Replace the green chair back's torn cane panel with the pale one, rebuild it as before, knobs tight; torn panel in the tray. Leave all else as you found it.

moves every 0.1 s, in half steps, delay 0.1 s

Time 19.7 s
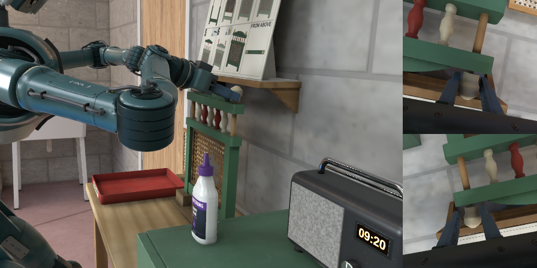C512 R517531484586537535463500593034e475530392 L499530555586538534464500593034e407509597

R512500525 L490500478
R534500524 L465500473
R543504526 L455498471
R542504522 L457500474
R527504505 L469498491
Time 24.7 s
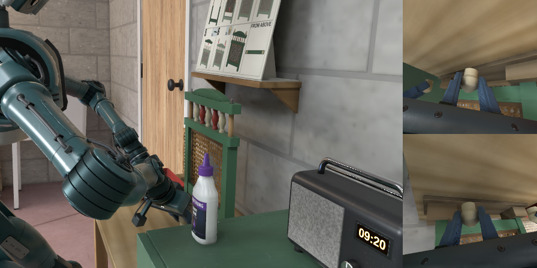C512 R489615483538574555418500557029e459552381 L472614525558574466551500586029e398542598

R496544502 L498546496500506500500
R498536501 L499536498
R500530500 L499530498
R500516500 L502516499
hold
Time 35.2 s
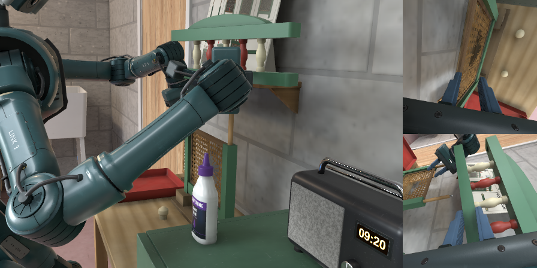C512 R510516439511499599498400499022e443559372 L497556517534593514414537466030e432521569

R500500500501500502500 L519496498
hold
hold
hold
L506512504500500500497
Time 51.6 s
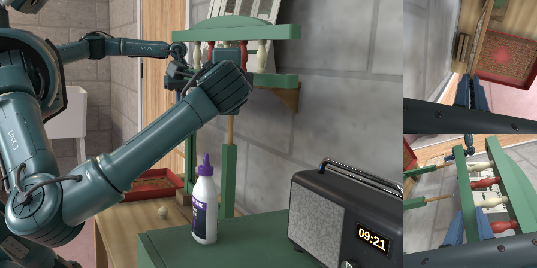C512 R510517439511499599499400500022e443559372 L479554600507600503408507463005e402501598

L427422468
L432422464
L452424452501500502500
L476424436
L501428424e521456474
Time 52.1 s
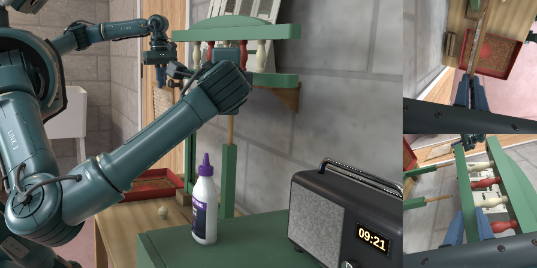C512 R509516439511499599499400500022e443559372 L464533589507600503408507463005e387493602

L518432418e536454465
L524436415e545458459
L526440415e546460453
L531448412e548464448
L536460409e553468444
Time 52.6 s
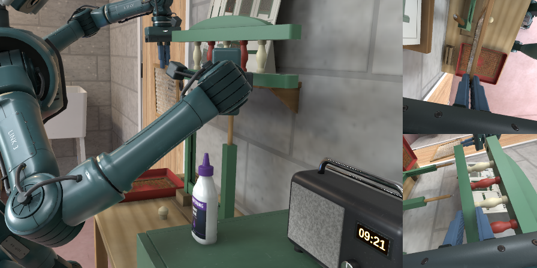C512 R510517439511500599499400500022e443559372 L469515566506600503407507463005e397481592

L541478405e556476440
L545490403
L546498402501500497500
L547500404
L547498404
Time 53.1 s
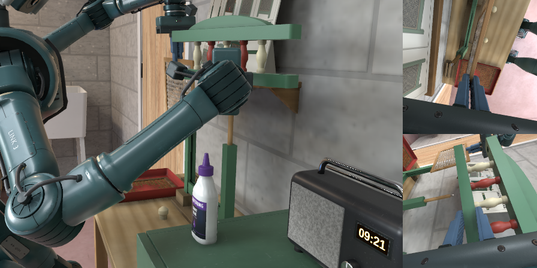C512 R510517439511500599499400500022e443559372 L481511539507600503408507463005e412475575

L548498406
L552500419
L552500437501500497500
L542498458
L528500475
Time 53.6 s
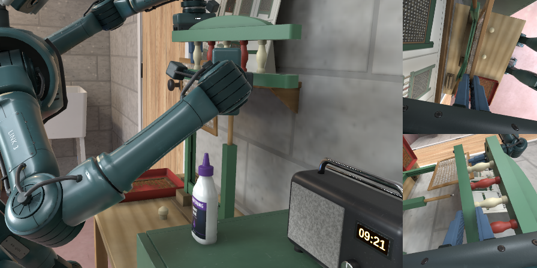C512 R510517439511500599499400500022e443559372 L495511517507600503408508463005e426477551

L515500490
hold
hold
hold
hold
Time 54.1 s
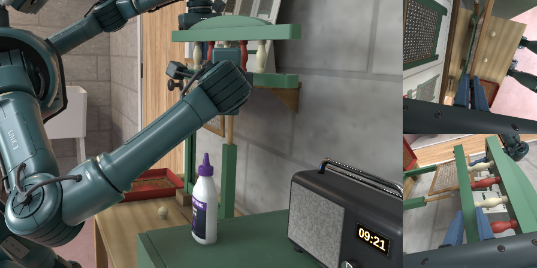C512 R510517439511499599499400500022e443559372 L498511515508600503408509463005e429478545

hold
L499498503
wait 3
L502502499499502498500
L502506499496502497500
L504508498496500497500
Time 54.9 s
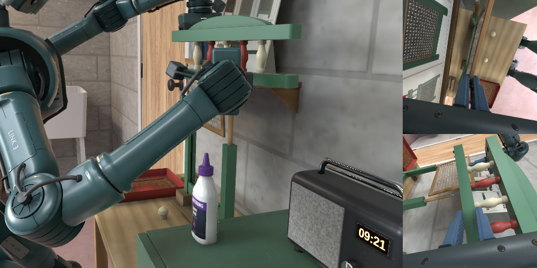C512 R510517439511499599499400500022e443559372 L498511516509600503407509463005e429478545

L505508502
L507508501
L508508503
L505510502
L503510501
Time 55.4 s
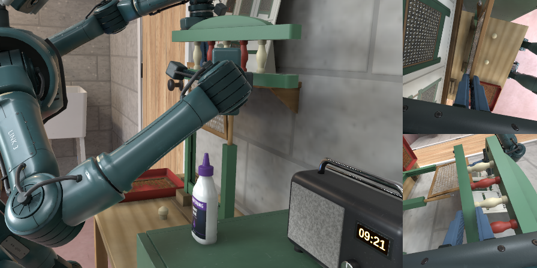C512 R510517439511499599499400500022e443559372 L500513516509600502408509463005e430479546

L501510502
L500510500
L498510501
L498510501
L500510500
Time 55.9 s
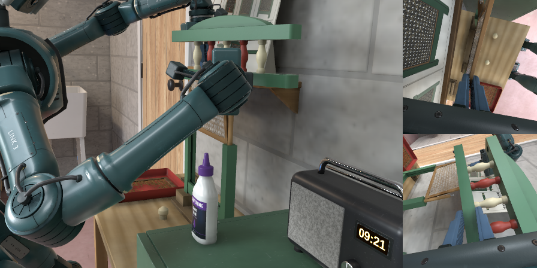C512 R510517439511499599499400500022e443559372 L500516516510600502408510463005e430480547

L500506500
hold
L498500501
hold
L500500500
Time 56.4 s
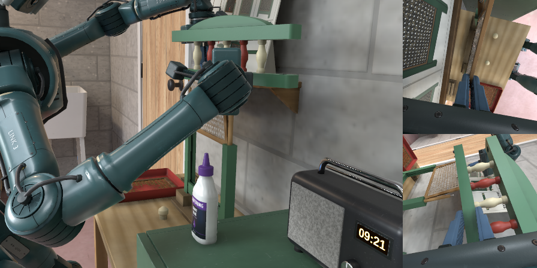C512 R510517439511499599499400500022e443559372 L500518516510600502408510463005e430481548

L502510499498500501500
L503522501499500503500
L504534503499500498500
L505542502501502493500e497504521
L508556503504502485500
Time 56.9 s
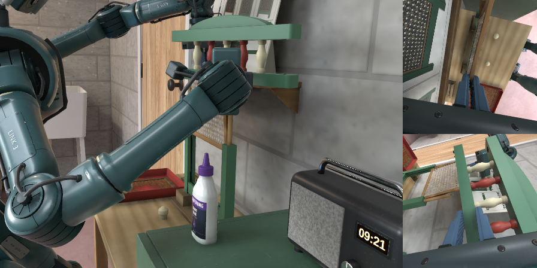C512 R509516439511499599499400500022e443559372 L501522516510599502408510463005e431483550

L512566506509500478500
L510568506511500472500
L507566505512500470500
L506562504512502470500
L506560504509502473500
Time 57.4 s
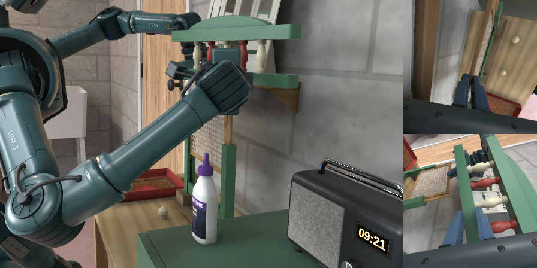C512 R510517439511499599499400500022e443559372 L503540517531595510412532464007e428484558

L504562503506502484500
L504564503503500496500
L504564503501500502500
L501562502499500503500
L499548503499502503500
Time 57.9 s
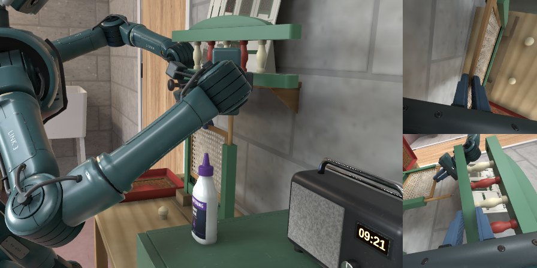C512 R510517439511499599499400500022e443559372 L504557518538592512415539466008e430489560

L499534503
L501518502500500500500
L501506502
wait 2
L500500500500500500500
hold
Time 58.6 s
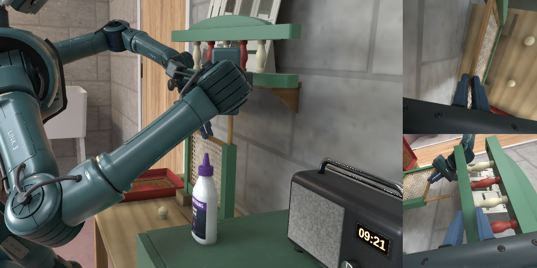C512 R509517439511499599499400500022e443559372 L504563518536592512414538465007e431493561

hold
hold
L500500500500500500500
hold
hold
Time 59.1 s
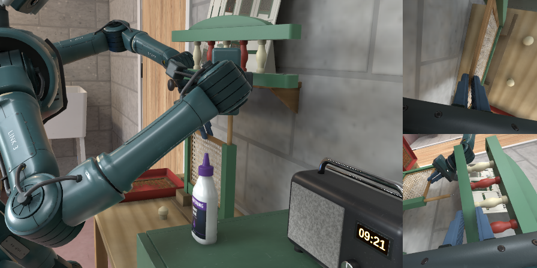C512 R510517439511499599499400500022e443559372 L504563518535593511414537465007e431493561

hold
L500500500500500500500
hold
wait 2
L500500500501500497523
hold
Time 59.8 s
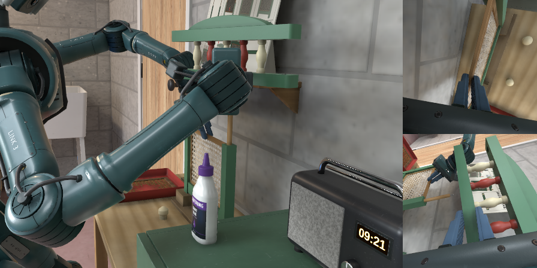C512 R510517439511499599499400500022e443559372 L504563518535593511414536465007e431493561

hold
L500500500500500500500
hold
hold
L500498500
L494486501502502499500
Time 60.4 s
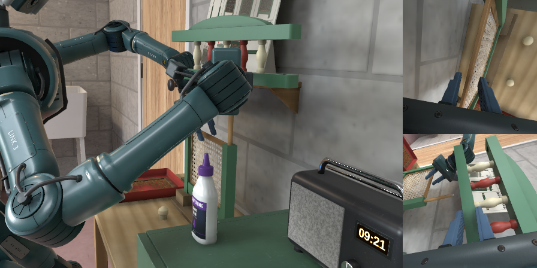C512 R510517439511499599499400500022e443559372 L504563518535593511414537465030e431493561

L482468500
R495492518 L455476508503512496500
R490484540500502500500 L428500521503524496500
R487476562500504500500 L413520531503532496500
R484470572501506502500 L408528531503536496500
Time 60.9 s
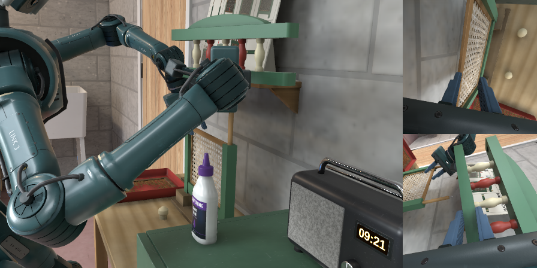C512 R509515443511500599499400500022e444559372 L495559519538592510412540474030e426488568

R481468576 L421532525503536496500
R482468578500504500500 L441532520506534495505
R484468577500506500500 L462532514511534495500
R482468578503506501500 L481530507513534494500e492504511
R482468578503504501500 L490530503514532491500
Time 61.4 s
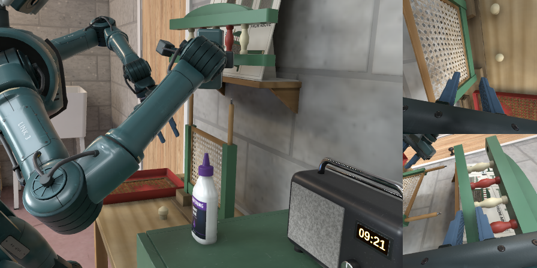C512 R504507464516501599500400501022e450554373 L477568526545589501411545507035e415489583

R482470578501504502500 L495530503514532491500
R482472578500506500500 L495532503514532491500
R485476580502508499500 L496530500514532491500
R490492580502510499500 L494530501514532491500
R494510580502510499500 L494530501514532491505
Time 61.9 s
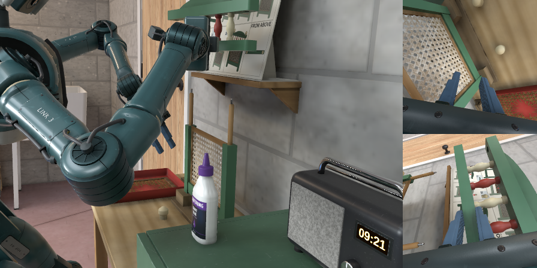C512 R499500486522501598501400501022e461545379 L475576526552585498422548540035e415492584

R500530573504512498500e527528556 L496528500514532491500
R504548564503516496500e514548557 L496530500514532491500e500528513
R510560557503518496500e501562557 L494530501514532491500e496540520
R512564552505516496500e490568558 L494530501514532491500e492546524
R512568543503514496500e481568549 L496528500514532491500e488554526
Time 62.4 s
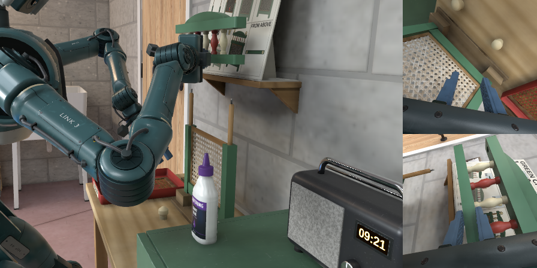C512 R500510505535499594499400499022e467553393 L473585526557582493443546568040e415499587

R511568532501510497500e474560539 L496528500514532491504e484558527
R508554521501506497500e475542521 L496528500514532491500e483556524
R504538509 L495530498513532489500e480556523
R503522501 L493530499513532489500e477552522
Re496502497 L494528501515532490500e477550518
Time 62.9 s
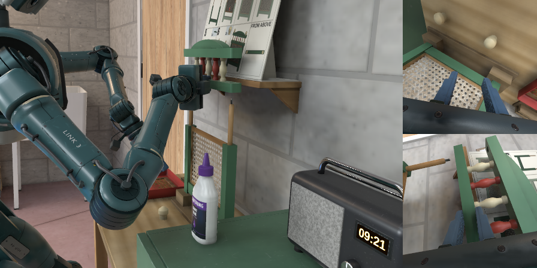C512 R502526513542497591497400499022e461567401 L472593526560578485471539587044e411514594

L496528500515532490500e478546515
L493530499514532491500e476546514
R500498500 L493530499513532489504e473546513
L494530501513532489500e474542510
L494530501514532491500e476536509
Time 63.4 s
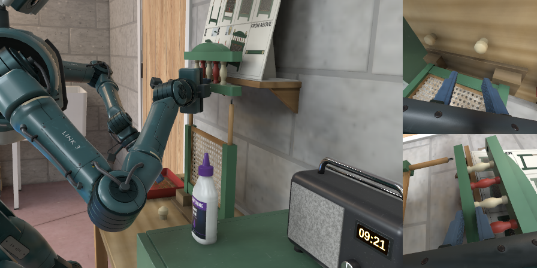C512 R502527513542498591497400499022e461567401 L470601526561576477502527596045e404527598

L493530499514532491500e478534506
L493530499514532491500e480530505
L493528499515534490500e481530502
L492530502515532490500e483526502
L492530502513532489505e485522501
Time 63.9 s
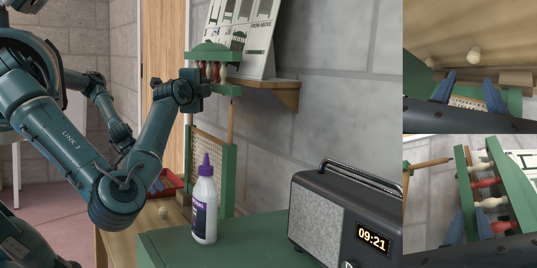C512 R502527513542498591497400499022e461567401 L468610526559575469534512593048e399536600

L493526499512528492500e489518501
L495520498510522493500e493516499
L497512499505512496497e496508500
L498504501502504499500e497504499
hold
